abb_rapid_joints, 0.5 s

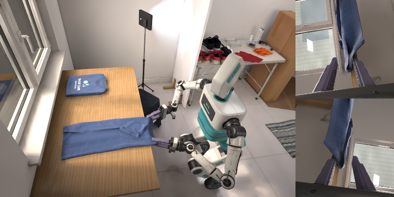R joints 28 51 -61 124 -41 -41 -1, 548 -113 770, 93 37 0, 0 0 100, 39. L joints 18 43 -48 124 -35 -36 -16, 549 103 771, 93 -37 0, 0 0 -100, 39. Torso joints 136. Base. Camera 791 898 1951, -16 -72 -68, -98 18 5
T_ROB_R: MoveAbsJ [28.5,50.7,-60.7,123.8,-41.0,-40.9,-1.0], vmax, fine, tool0;
T_ROB_R: g_MoveTo 39.2;
T_ROB_L: MoveAbsJ [17.9,43.2,-47.5,123.6,-34.6,-35.9,-15.8], vmax, fine, tool0;
T_ROB_L: g_MoveTo 38.8;
Set_torso [136.0];
Set_base [0.0,0.0,0.0];

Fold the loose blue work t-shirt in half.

T_ROB_R: MoveAbsJ [28.5,49.7,-60.7,122.2,-41.7,-40.1,-0.6], vmax, fine, tool0;
T_ROB_R: g_MoveTo 0.0;
T_ROB_L: MoveAbsJ [17.6,42.1,-47.1,122.0,-35.8,-34.6,-15.0], vmax, fine, tool0;
T_ROB_L: g_MoveTo 0.1;
